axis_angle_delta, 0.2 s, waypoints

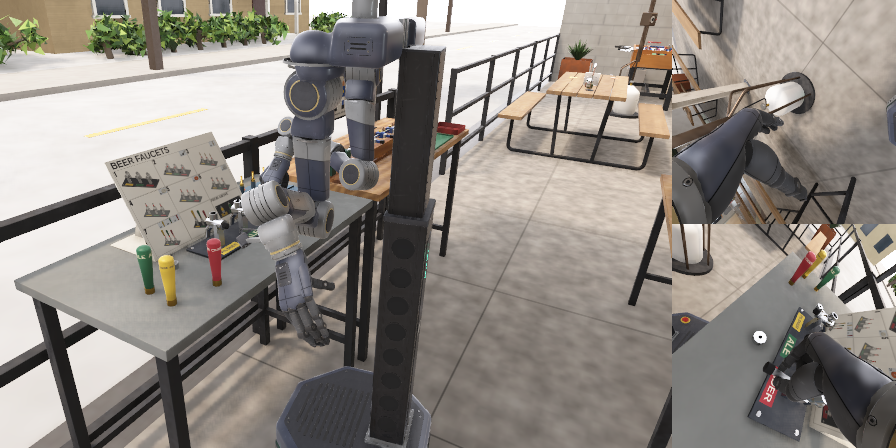R 321 -142 85, -2 -7 -100, 20 98 -8, 0, tips 16 36 124, 16 58 125, 7 45 62, -10 43 56, -22 42 51. L -29 463 138, -58 -43 -69, 5 -87 50, 96, tips 15 12 123, 21 -106 124, 4 -106 125, -13 -107 122, -28 -104 102. Base. Camera -269 1202 682, 26 -87 -42, -96 -30 3

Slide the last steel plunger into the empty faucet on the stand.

right position: 0.7 -0.2 0.0; rotation: 1.00 0.08 0.00 0.6; gripper: 0.1; thumb: 0.2 1.1 -0.4; index: 0.2 -1.1 -0.4; middle: 0.0 -0.1 0.1; ring: 0.0 -0.1 0.0; little: 0.1 0.0 0.0
left position: 0.0 0.1 0.0; rotation: 1.00 0.04 0.02 0.1
base: 0.0 0.0 0.0
